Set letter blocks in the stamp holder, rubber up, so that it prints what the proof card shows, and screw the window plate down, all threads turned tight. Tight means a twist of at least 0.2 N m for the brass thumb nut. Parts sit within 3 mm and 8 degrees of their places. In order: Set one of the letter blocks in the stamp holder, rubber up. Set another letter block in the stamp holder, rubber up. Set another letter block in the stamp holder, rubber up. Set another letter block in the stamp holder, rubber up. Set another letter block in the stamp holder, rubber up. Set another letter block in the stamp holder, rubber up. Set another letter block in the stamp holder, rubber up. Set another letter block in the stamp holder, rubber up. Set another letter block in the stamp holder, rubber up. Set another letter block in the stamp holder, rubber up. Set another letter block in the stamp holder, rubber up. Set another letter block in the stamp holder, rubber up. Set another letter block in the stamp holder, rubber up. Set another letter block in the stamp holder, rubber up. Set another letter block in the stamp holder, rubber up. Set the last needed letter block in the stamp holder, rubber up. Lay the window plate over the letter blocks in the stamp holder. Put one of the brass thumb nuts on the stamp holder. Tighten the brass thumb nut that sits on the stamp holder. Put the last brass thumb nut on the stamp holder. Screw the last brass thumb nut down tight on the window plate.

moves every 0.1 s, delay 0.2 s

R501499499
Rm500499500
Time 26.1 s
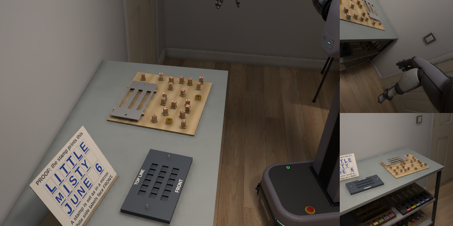C537 R573679704500600500401500487080t513490603i518589604m503590605r489590602e619597651

Ri498500500m500484499r500491501
Ri496500500m500463488r500464495
Ri496500500m501454468r502447472
Ri497500500m502466463r502458456
Rr502482465
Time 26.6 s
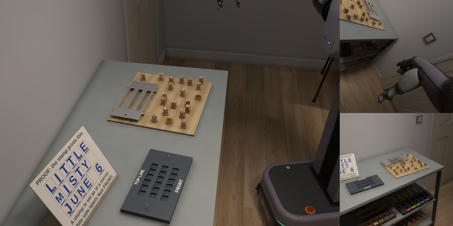C537 R573679704500600500401500487072t513490603i515589604m503561598r489564601e619597651

Rr501497483
Rm500499494r500499494
Rm500500496r500500495
B503503504
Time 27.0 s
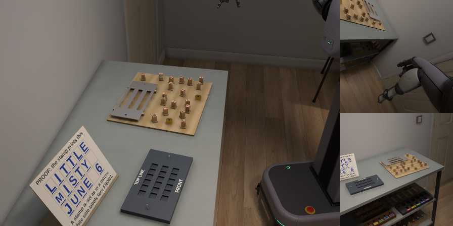C537 R573679704500600500401500487060t513489603i513589604m505536565r492533559e619597651

B512510513
B523519526
B532527537
B539534545
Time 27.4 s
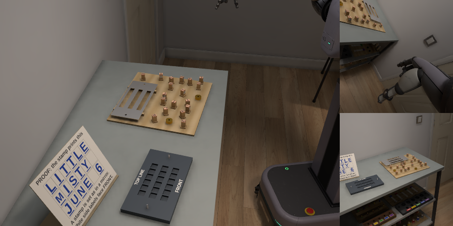C537 R569679699499600499401499484061t513489603i513589604m505537563r491534556e617597648

B543538550
B543538551
B540536547
R502499501 B535531541
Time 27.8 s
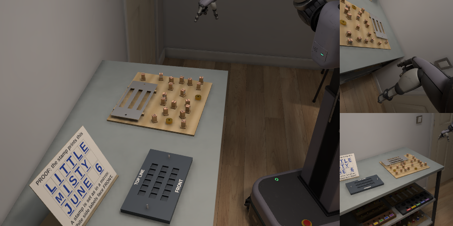C537 R537679657500600500405500469060t513489603i513589604m505537563r491534555e593597614

B527523532
B517514520
B508506509
B508504508
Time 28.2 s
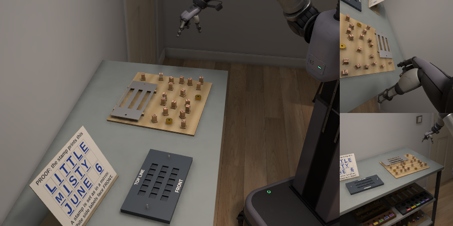C537 R522679628500600500409501459060t513489603i513589604m505537563r491534555e581597592

B519507517
B533513530
B544519540
B551522546
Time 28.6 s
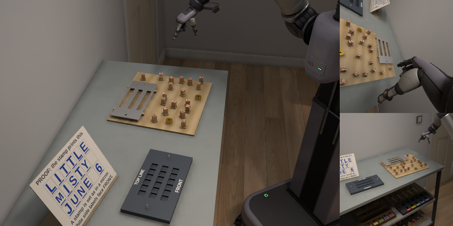C537 R517679621499600499410499456060t513489603i513589604m505537563r491534555e578597587

B554523549
B552523548
B547521543
B539517536
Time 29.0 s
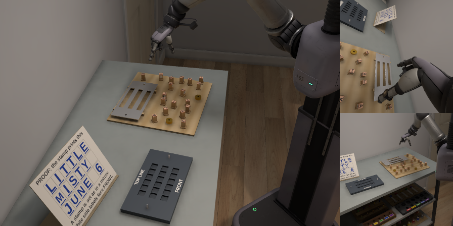C537 R491680574500600500419500442060t513489603i513589604m505537563r491534555e557597550

B528512526
B515506514
hold
hold
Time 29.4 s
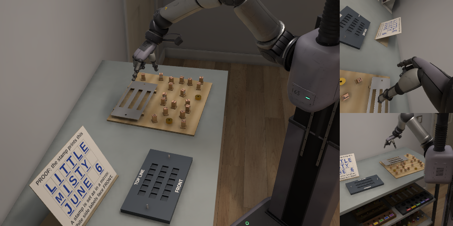C537 R481680550500600500423501436060t513489603i513589604m505537563r491534555e550597532

hold
hold
hold
hold
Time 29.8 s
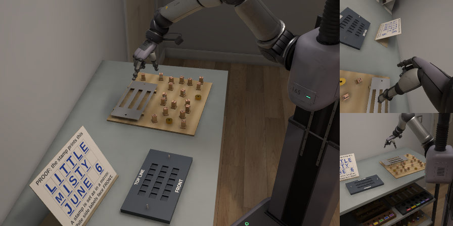C537 R482679551500600500424500436060t513489603i513589604m505537563r491534555e549597531

hold
hold
R501501500
R501507499e500508500
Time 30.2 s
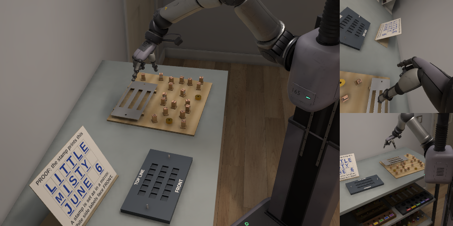C537 R482679550500600500424500436060t513489603i513589604m505537563r491534555e549597531

R501515499e500516500
R501518499e500519500
R501512499e500514500
Re500507500
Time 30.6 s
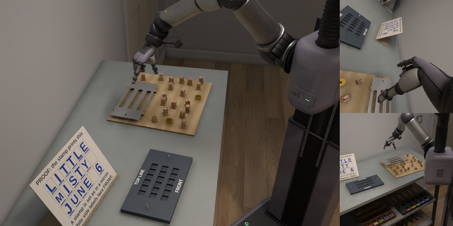C537 R482684550500600500424500436060t513489603i513589604m505537563r491534555e549601531

hold
hold
R501500500
hold
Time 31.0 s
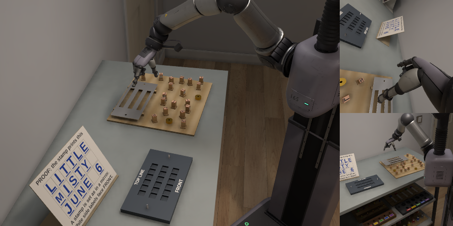C537 R482685550500600500424500436060t513489603i513589604m505537563r491534555e549603531

hold
hold
R500501497498500500500
R499505492496501500500
R497509486492501500500
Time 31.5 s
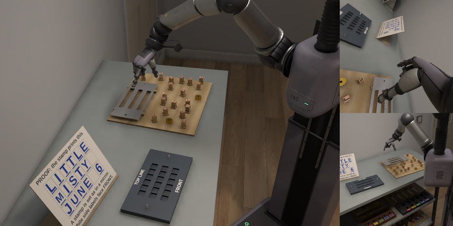C537 R482686550500600499424500436060t513489603i513589604m505537563r491534555e549603531

R496513481489502500500
R494517475485503500500e487509510
R492519470481504500500e485512511
R491521465478505500500e482514514
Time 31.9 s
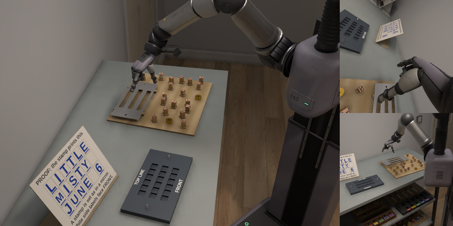C537 R480689545500599489422493437060t513489603i513589604m505537563r491534555e547604533

R490521461474507500500e481516519
R489521459471510500500e479519523
R489520458468512500500
R490518459466514500500
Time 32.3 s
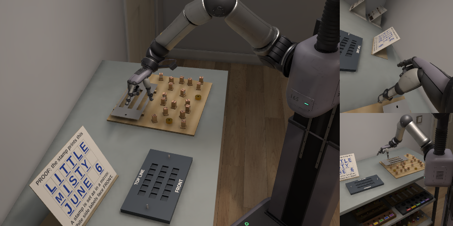C537 R477697531499592462418477447060t513489603i513589604m505537563r491534555e541609537

R491516462467513500500e478531535
R494514466470511501500e481533540
R497509470473507503500e484536544
R500503473477503507500e488538545
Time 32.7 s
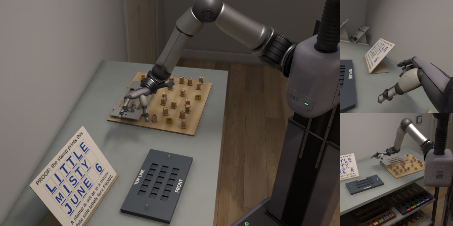C537 R472703516491570429412461473060t513489603i513589604m505537563r491534555e533618547

R501496478481500512500e493540547
R499488485484500517500e499542550
R496480496486501521500e504544550
R490475508489505524500e510542549
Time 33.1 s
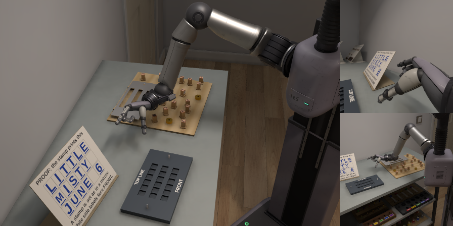C537 R472703506482546413415448489060t513489603i513589604m505537563r491534555e528631563

R484475520494512523500e517542550
R478482530500519517500e523542550
R476497534508522505500e527538546
R484513528514518490500
